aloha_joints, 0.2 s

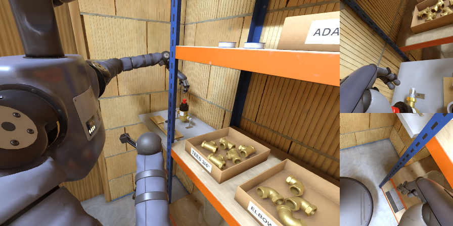R joints 37 23 -72 131 -137 97 -141, 258 1 902, -32 -21 -92, 55 75 -36, 96, tips 15 -12 123, 21 106 124, 4 106 125, -13 107 122, -28 104 102. L joints 55 89 -45 84 111 -71 -40, 475 539 1108, 0 1 -100, -85 53 0, 56, tips 16 -11 124, 24 -82 125, 6 -82 125, -10 -41 62, -22 -40 56. Torso joints 749. Base. Camera 271 -409 1374, 14 91 -40, 99 -14 3
[0.967, 1.558, -0.791, 1.460, 1.943, -1.235, -0.700, 0.59, 0.016, -0.011, 0.124, 0.024, -0.082, 0.125, 0.006, -0.082, 0.125, -0.010, -0.041, 0.062, -0.022, -0.040, 0.056, 0.649, 0.395, -1.251, 2.287, -2.397, 1.702, -2.459, 1.00, 0.015, -0.012, 0.123, 0.021, 0.106, 0.124, 0.004, 0.106, 0.125, -0.013, 0.107, 0.122, -0.028, 0.104, 0.102, 0.749, 0.000, 0.000, 0.000]

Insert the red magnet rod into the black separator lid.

[0.929, 1.652, -0.823, 1.588, 2.007, -1.153, -0.665, 0.59, 0.016, -0.010, 0.124, 0.024, -0.082, 0.125, 0.006, -0.082, 0.125, -0.010, -0.041, 0.064, -0.021, -0.040, 0.058, 0.650, 0.395, -1.251, 2.284, -2.396, 1.701, -2.460, 1.00, 0.015, -0.012, 0.123, 0.021, 0.106, 0.124, 0.004, 0.106, 0.125, -0.013, 0.107, 0.122, -0.028, 0.104, 0.102, 0.749, 0.000, 0.000, 0.000]
